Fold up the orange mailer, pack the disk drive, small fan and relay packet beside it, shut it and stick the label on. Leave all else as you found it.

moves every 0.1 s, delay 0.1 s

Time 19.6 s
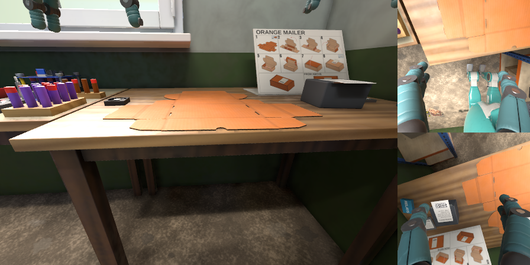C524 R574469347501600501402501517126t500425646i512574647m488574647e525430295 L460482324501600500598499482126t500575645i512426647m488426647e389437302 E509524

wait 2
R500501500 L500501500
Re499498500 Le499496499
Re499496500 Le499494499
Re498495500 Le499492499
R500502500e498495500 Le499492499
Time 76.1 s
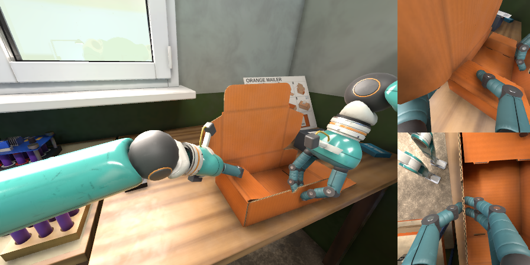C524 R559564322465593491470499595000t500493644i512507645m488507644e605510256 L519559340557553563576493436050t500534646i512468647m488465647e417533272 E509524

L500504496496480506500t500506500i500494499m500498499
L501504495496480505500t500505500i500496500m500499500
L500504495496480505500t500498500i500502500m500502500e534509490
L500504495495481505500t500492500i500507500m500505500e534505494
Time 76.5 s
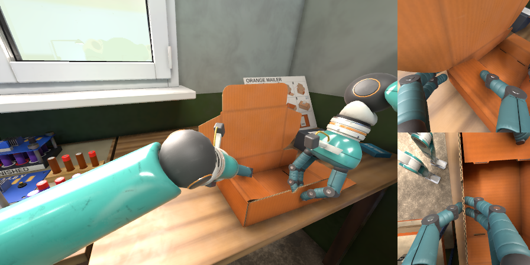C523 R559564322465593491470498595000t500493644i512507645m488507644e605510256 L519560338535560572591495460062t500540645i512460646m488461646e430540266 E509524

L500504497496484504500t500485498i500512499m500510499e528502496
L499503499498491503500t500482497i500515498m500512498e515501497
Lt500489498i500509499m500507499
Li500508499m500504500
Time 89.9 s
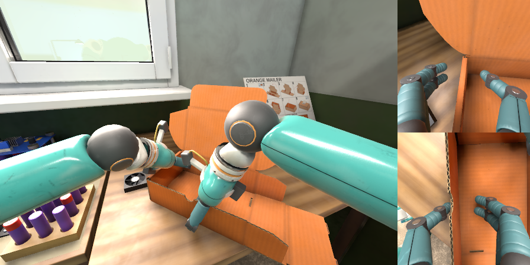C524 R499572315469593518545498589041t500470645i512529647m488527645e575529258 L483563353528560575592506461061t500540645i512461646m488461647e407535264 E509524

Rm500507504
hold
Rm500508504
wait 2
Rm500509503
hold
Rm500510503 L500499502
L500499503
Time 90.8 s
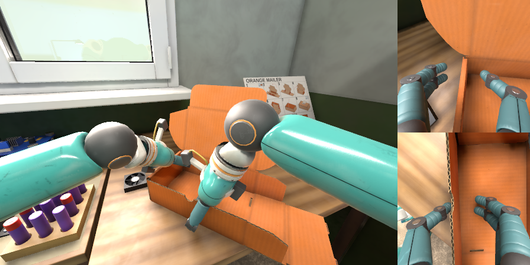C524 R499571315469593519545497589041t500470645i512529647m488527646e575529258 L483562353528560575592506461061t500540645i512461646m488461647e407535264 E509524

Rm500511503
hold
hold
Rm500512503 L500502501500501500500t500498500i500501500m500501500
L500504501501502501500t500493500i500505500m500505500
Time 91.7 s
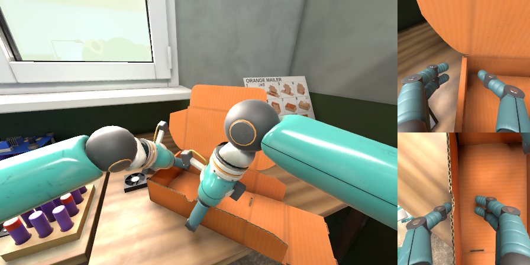C523 R498571315469593518545498589041t500470645i512529647m488528646e575529258 L483564353530559575591508458051t500534645i512466646m488466646e407535264 E509524

L500505502501502501500t500489498i500509499m500509499
Rm500513503 L500505501501502501500t500496500i500504500m500505500
Rm500514503 L500505501502502501500t500497501i500504501m500504501
L499506501t500500501i500501501m500501501
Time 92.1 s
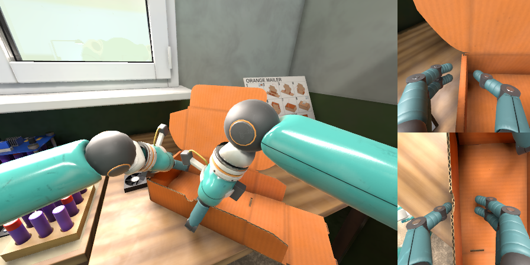C523 R498571315469593518545498589041t500470645i512529647m488528646e575529258 L483565353531558575589509456038t500527644i512472646m488472646e406535264 E509524

L500506501501502500500t500491498i500506499m500506499
L500507501t500498500i500502500m500502500
Rm500514502 L500510502t500493498i500506498m500507498
L500512501t500504501i500500501m500500501
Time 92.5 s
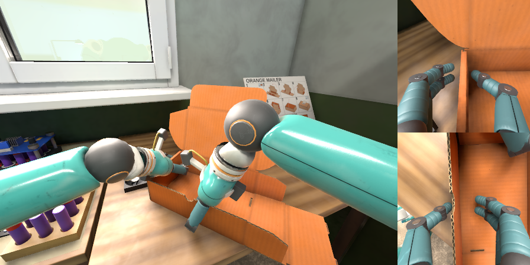C523 R498571315469593518545498589041t500470645i512529647m488528647e575529258 L483568354532557576588510454031t500523644i512475646m488475646e405535263 E509524

Rm500515502 L500513500
L499517501m500498501e502503498
L499517501m500499500
Rm500513503
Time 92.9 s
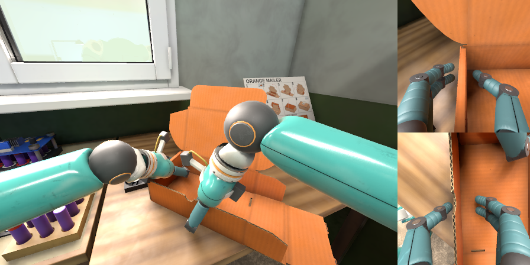C523 R498572315468593518545498589042t500470645i512529647m488530646e575529258 L484570354532559574588510454034t500526645i512475647m488475647e406535264 E509524

hold
hold
hold
Rm500512504 L499506503503499497500t500497500i500504500m500503500
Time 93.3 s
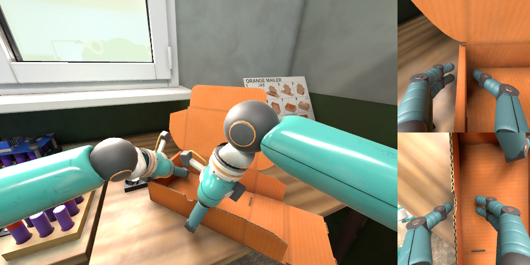C523 R498571315468593518545498589042t500470645i512529647m488530646e575529258 L484570354532561573588510453034t500526645i512475647m488475647e406534265 E509524

L500500503502499496500t500496499i500504499m500504499
Rm500512504 L501493503502499496500t500498500i500503500m500503500
R502506501 L502487502500500496500t500495499i500505499m500504499
R502496500498501501500 L499481499497506499500t500490497i500509497m500508498
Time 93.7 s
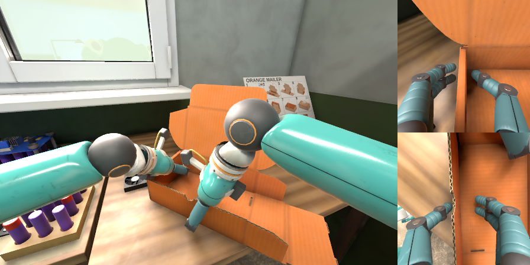C524 R498571315469593518545498589042t500470645i512529647m488529646e575529258 L484568353533561572588506454028t500523645i512478647m488478646e405534265 E509524

R504484499t500498500i500502500m500515503 L495477496494512502500t500500501i500501500m500501500
R506474498m500506500 L494474493492514503500i500497501m500497501e472462523
R509472495499500500500t500496500i500504500m500496498 L494475491491515503500
R513475493m500492497 L495480490491516503500m500497501
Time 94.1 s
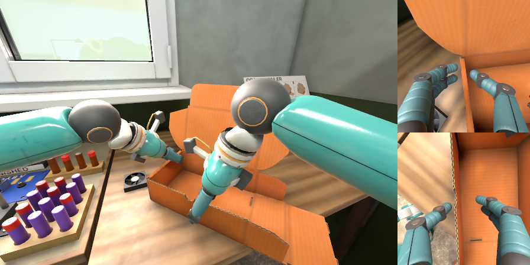C524 R501563314468593518546499589050t500468645i512530647m488541649e577528258 L482558351542568559579504439024t500521645i512480646m488480646e397524272 E509524

R515478492499500499500t500495500i500505500m500496498 L497485489492516504500
R516479492 L499491488495516505500i500499500
R517479493t500496500i500504500m500502499 L501496488497517505500
R520482492t500497500i500503500 L502500488498517505500
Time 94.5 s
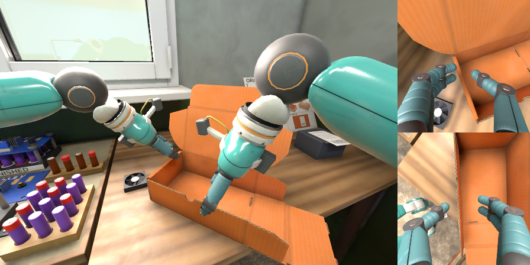C524 R507553310469594517546499589054t500464645i512535647m488536647e582525259 L481552345550576542562502422027t500522646i512479647m488478647e390510279 E509524

R524486491500500501500 L502502488499517505500
R533493490501500503500m500501500 L502503487499517505500
R542499490502500504500 L503502486499517505500
R547502489502500505500 L503501487499517506500
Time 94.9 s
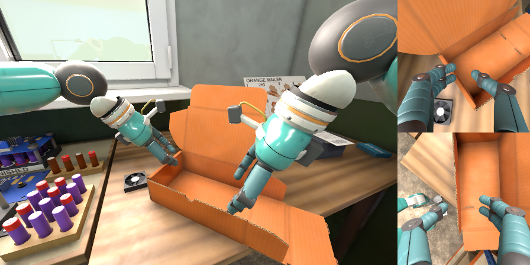C524 R520548307467592519546499589058t500462645i512537647m488537646e592524254 L483552340553580527540505408027t500522646i512478647m488478647e389505281 E509524

R547503489502500505500 L503502487499517506500
R545505490502500505500e537495460 L503502487498517505500
R542508490502500505500 L503502486498517505500
R533515493503500506500 L504502487499517506500
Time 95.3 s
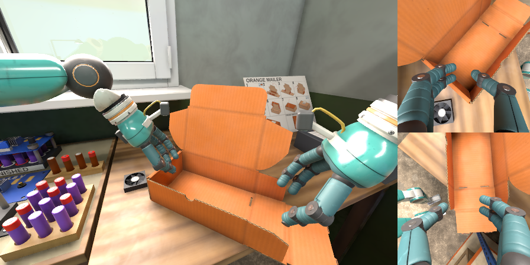C524 R539549302460589522547499588058t500462645i512537647m488537647e608523238 L484553333551585513515506401027t500522646i512478647m488478647e391502285 E509524

R524523496504500506500 L504501487499517506500
R515531498503500506500 L503502487499517505500
R509533499503500506500 L503501487499517505500
R504522499502500504500 L504501486499517505500
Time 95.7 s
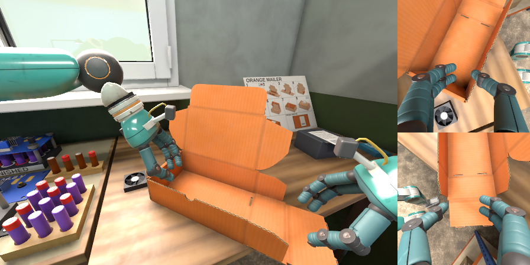C524 R549559301451584526546500589058t500462645i512537647m488537647e614524222 L485553327546589499488505401027t500522646i512478647m488478647e394500288 E509524

R501508500 L504501487499517505500
L503502488499516506500
R500501500500500500500 L503505488498516506500t500499500i500501500m500501500
L503510490499513504500
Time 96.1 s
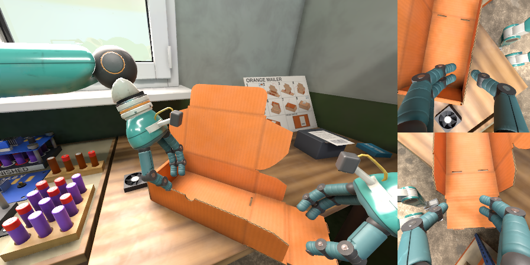C524 R549563301450582527546499589058t500462645i512537647m488537647e613526218 L487554321536592488464502407027t500522646i512478647m488478647e399499292 E509524

L502517493499508502500t500497500i500504500m500504500
L501523496500503501500t500496499i500503499m500503499e505507499
L500526498500501501500t500498500i500503500m500503500
L500518499t500495499i500503499m500503499
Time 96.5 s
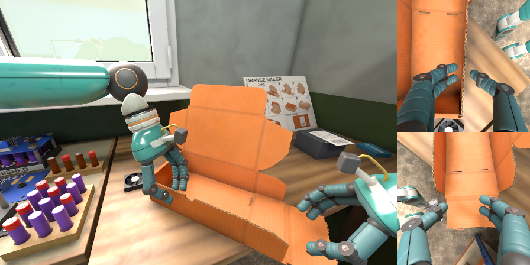C524 R549563301449582527546499589058t500462645i512537647m488537647e613526218 L487562319532593484454500411021t500519645i512481646m488481646e402501293 E509524

Lt500501500i500499500m500499500
Lt500501500i500500501m500500501
Lt500497501i500503501m500503501
Lm500504500
Li500506500m500506500
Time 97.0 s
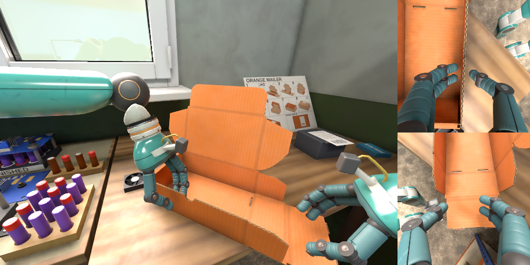C524 R549563301449582527546499589058t500462645i512537647m488537647e613526218 L487565318532593483454500411019t500518645i512482647m488482647e403503292 E509524

Lt500494500i500506500m500506500
Lt500494500i500506500m500505500
Lt500494500i500506500m500506500
Lt500494500i500506500m500506500
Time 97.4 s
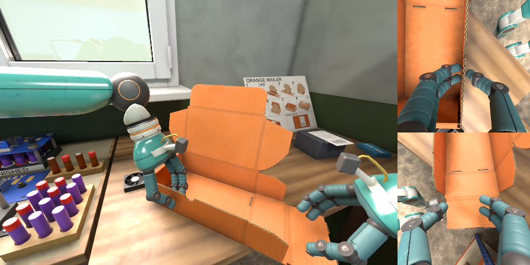C524 R549563301449582527546499589058t500462645i512537647m488537647e613526218 L487565318532593483454500411006t500512646i512489647m488489647e403503292 E509524

Li500506500m500506500
Lt500495497i500505498m500504498
L500501500t500486492i500511494m500510494
Lt500478487i500517491m500516491
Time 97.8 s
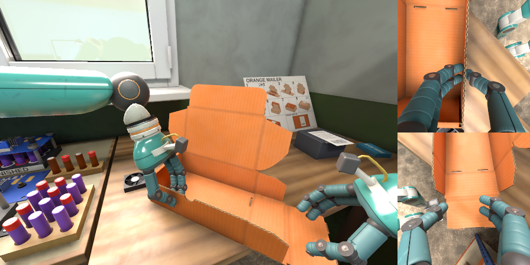C524 R549563301449582527546499589058t500462645i512537647m488537647e613526218 L487565319532593483454500411000t500509646i512492648m488492647e403502292 E509524

Lt500477486i500517490m500517491
R501500502 Li500518491
R507502515 Lt500478487
R513505529
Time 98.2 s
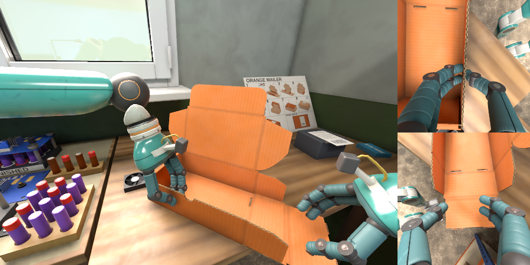C524 R550564302449582527546499589058t500462645i512537647m488537647e613526218 L487565319532593483454500411000t500507645i512493646m488493646e403503292 E509524

R515507536
R513507536 L500501500
R499505529 L500506502
R484503520 L501510503
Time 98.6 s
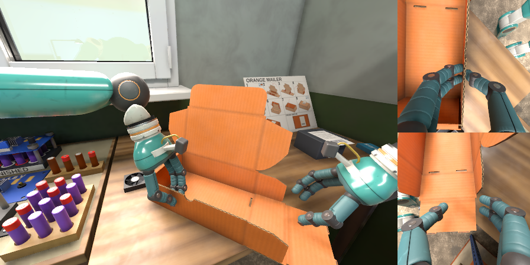C524 R555566316449582527546500589058t500462645i512537647m488537647e611525228 L487565319532593483454500411000t500507645i512493646m488493646e403503292 E509524

R477502511 L500510502
R477501502 L500510500
R479500488
R480500478
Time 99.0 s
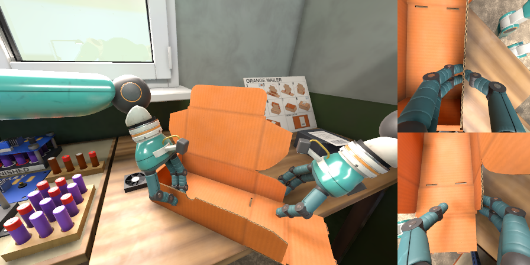C524 R546567320449582527546500589059t500462645i512537647m488537647e605527235 L488566320532593484454500411000t500507645i512493646m488493645e404503293 E509524

R476500478
R474500485
R482500493
Ri500497499
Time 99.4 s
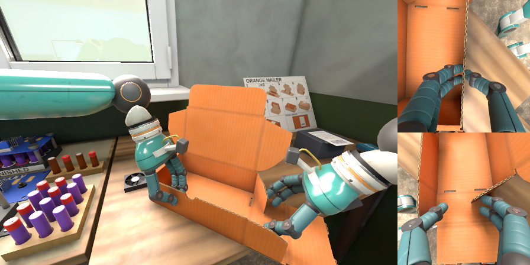C523 R536567311450582527546499589060t500462645i512540647m488537647e604530231 L488566320532593484454500411000t500507644i512493646m488493645e404503293 E509524

Ri500496499
hold
Ri500497500
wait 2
R500499502
hold
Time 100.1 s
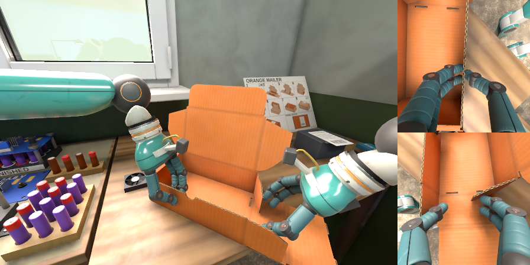C523 R535567311449582527546499589059t500461645i512537646m488537647e603531231 L488566320532593484454500411000t500507644i512493646m488493645e404503293 E509524

hold
hold
R486500505
R472500509
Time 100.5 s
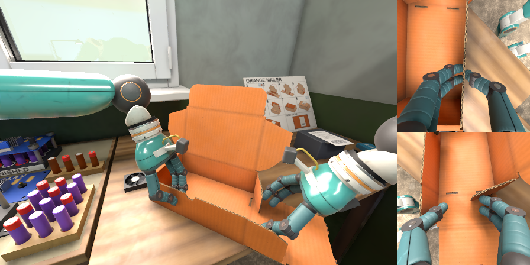C523 R535567312450582527547499588058t500461645i512536646m488537647e603530232 L488566320532593484454500411000t500507644i512493646m488493645e404503293 E509524

R466501513
R468501515i500501500
R475501515
R483501514
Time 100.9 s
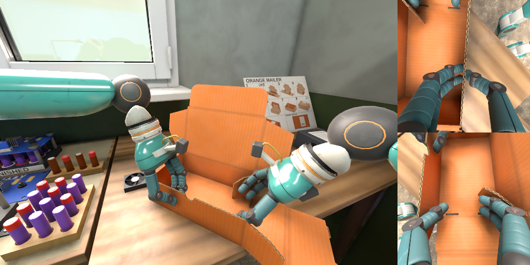C523 R522566317449582527546500589057t500463645i512536646m488537647e595532240 L487566319532593484454500411000t500508645i512494646m488493645e403503293 E509524

R498501508i500502500
R513500500t500499500
R526500486
R534500474i500502500
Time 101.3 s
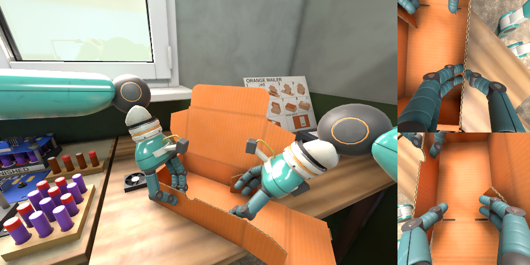C524 R523566318449582527546499589058t500461645i512536646m488537647e593532242 L488566320532593484454500411000t500507645i512494646m488493645e404503293 E509524

R539500469i500502500
R539500469
R533500469
R524500468i500500501
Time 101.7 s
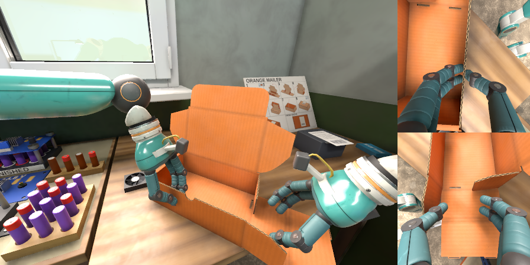C523 R539566305450582527547499588059t500461645i512538646m488537647e605530227 L487566320532593484454500411000t500507645i512494646m488493645e404503293 E509524

R508500464
R493500460i500499500
R484501457
R479501457
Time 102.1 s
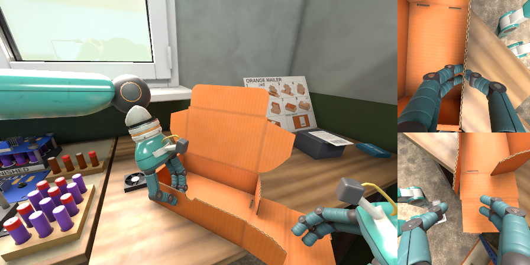C523 R541566288449582528547499588059t500461645i512538647m488537647e611529212 L487566320532593484454500411000t500507645i512494646m488493645e404503293 E509524

R478501463
R477501473
R475502491
R474502507
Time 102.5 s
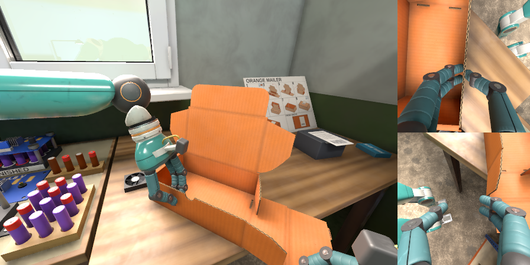C523 R531566274449582528547499588059t500461645i512537647m488537647e609532201 L487566320532593484454500411000t500507645i512494646m488493645e404503293 E509524

R483502518
R495501523
R506500528
R512500532
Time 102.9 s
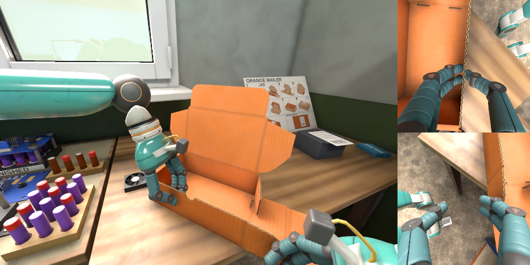C523 R525567282449582527547499588059t500461645i512537647m488537647e603536209 L488566320532593484454500411000t500507645i512494646m488493645e404503293 E509524

R509501534i500501500
R502501534
R491500531
R480500527i500503500
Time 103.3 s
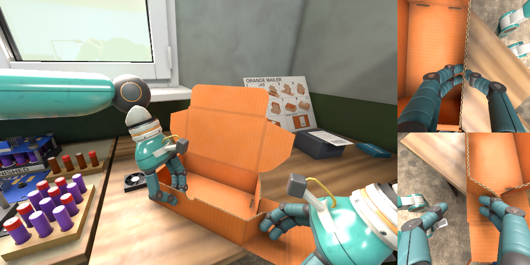C523 R528567296449582527546500589058t500461645i512536646m488537647e602535219 L488566320532593484454500411000t500507645i512494646m488493645e404503293 E509524

R473500522
R469501516i500503500
R470501508
R476501500i500501501
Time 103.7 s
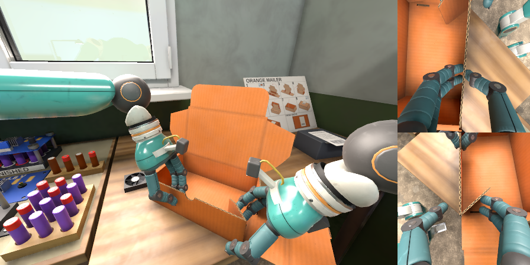C524 R516567304449582527546499589060t500461645i512539646m488537647e594537231 L488566320532593484454500411000t500507645i512494646m488493645e404503293 E509524

R497500494
R521499491
R539500489i500498500
R547500487500501501500
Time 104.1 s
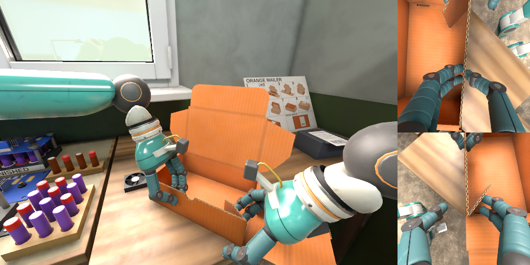C524 R518566301450582527547499589061t500461645i512540647m488537647e593538230 L488566320532593484454500411000t500507645i512494646m488493645e404503293 E509524

R550501488503506502500i500498499
R550503491505511502500
R550504493506514503500
R550505494507515504500
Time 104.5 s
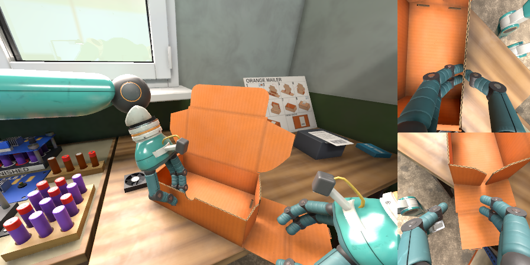C523 R539567296451579537556496582059t500461645i512538646m488537647e606534213 L488566320532593484454500411000t500507645i512494646m488493645e404503293 E509524

R550505494507515504500
R549505494507515503500
R545505495507514503500
R538504496506512503500
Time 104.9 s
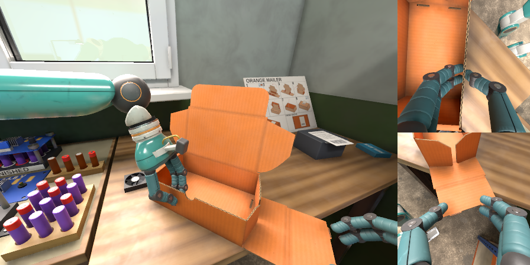C523 R561569293457571555574492567059t500461645i512538646m488537647e610529192 L488566320532593484454500411000t500507645i512494646m488493645e404503293 E509524

R523502498503507501500
R508502500501503500500
hold
hold
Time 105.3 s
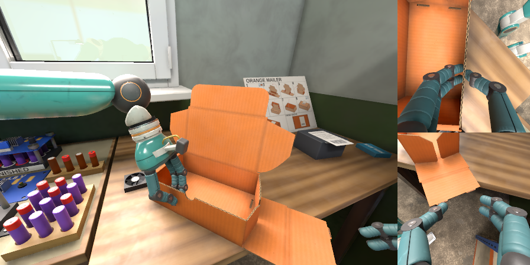C524 R569569293461568562580491560059t500461645i512538646m488537647e610527183 L488566320532593484454500411000t500507645i512494646m488493645e404503293 E509524

hold
hold
hold
R499501501
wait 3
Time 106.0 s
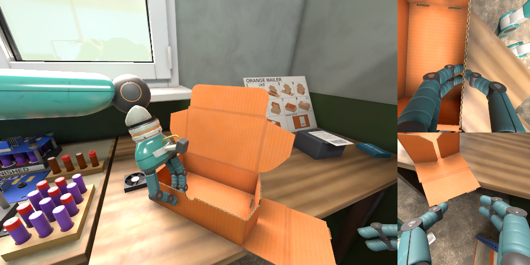C523 R569569293461568562580491560059t500461645i512538646m488537647e610527183 L488566320532593484454500411000t500507645i512494646m488493645e404503293 E509524

Re508493503
Re520482507
Re526475511
Re525473513
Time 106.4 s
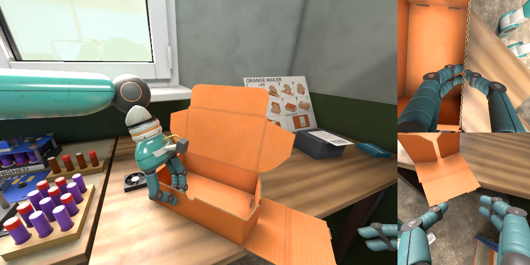C523 R569569293461568562580491560059t500461645i512538646m488537647e614524185 L488565320532593484454500411000t500507645i512494646m488493645e404503293 E509524

Re523473514
Re520474515
Re518475515
R501500501e512482512
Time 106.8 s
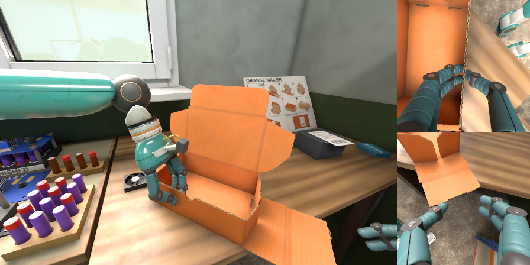C523 R569569293461568562580491560059t500461645i512538646m488537647e624513190 L488566320532593484454500411000t500507645i512494646m488493645e404503293 E509524

Re505492506
hold
hold
R500500500 L500504501500502501500
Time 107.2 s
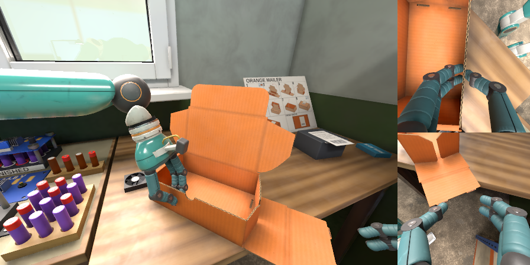C523 R569569292461568562580491560059t500461645i512538646m488537647e627508193 L488566320532593484454500411000t500507645i512494646m488493645e404503293 E509524

R499500499500501500500 L500499503499503500500
R499500498 L497493505497502496500
R498500497499501500500 L494487506495501491500
R498500497499501500500 L491484506494500489500
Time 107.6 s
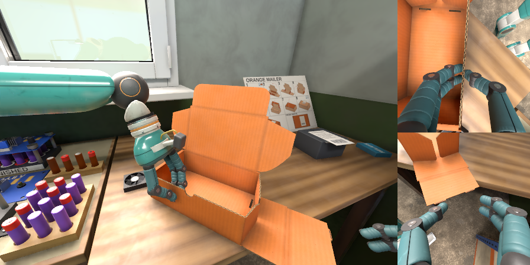C524 R569569292461568563580491559059t500461645i512538646m488537647e627508192 L487563321535591480451500413000t500507645i512493647m488493646e403502293 E509524

R498501497500501500500 L491484507494500488500
R499501497500501500500 L492485507494500488500
R497501499499502500500 L492487506494500490500
R487501506 L495492503496500494500i500519490m500517492
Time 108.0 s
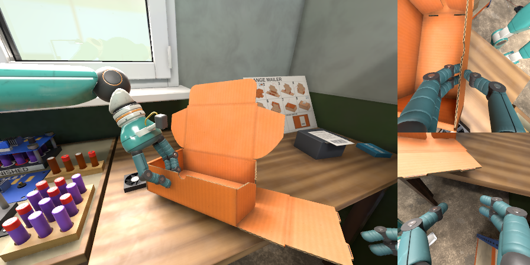C524 R568569291463568563581491558059t500461645i512538646m488537647e626509190 L483556324550582472451500413000t500507644i512493647m488493646e399502290 E509524

R477502513500501501500 L498498500498500497500
R473503517500502502500
R474503519501502502500
R476503519502501502500
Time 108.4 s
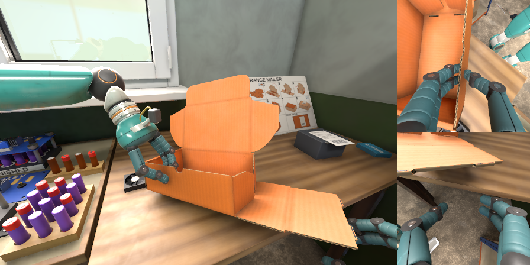C524 R558570297463568564583493556059t500461645i512538646m488537647e620519194 L483554324553579470451500413000t500507644i512492647m488493646e398502289 E509524

R478503518504501502500
R479503517504502502500
R480503516504502502500 L501502499501500501500
R488501510 L505510496503500506500t500479489i500520489
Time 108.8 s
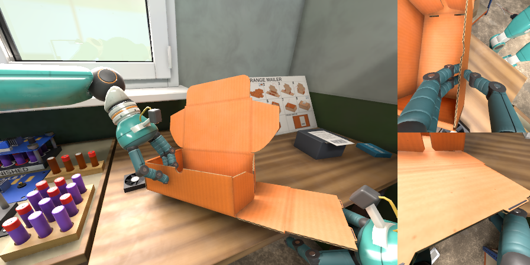C524 R549570305462563568584493553059t500461645i512538646m488537647e611530200 L483554324553579470451500413000t500507644i512492647m488493646e398502289 E509524

R496500504 L509519493506500512500
L512523491508500515500
R500501499 L512523492508500514500
L509520496506500510500i500518491m500518491
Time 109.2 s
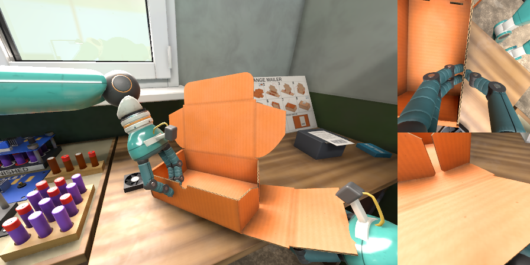C524 R547570307462562569584493553059t500461645i512538646m488537647e608533201 L486562321538590478451500413000t500507645i512494646m488492646e401503291 E509524

L505518500503500506500
L502514501
L499511500500500501500t500477487i500516492m500516492
hold
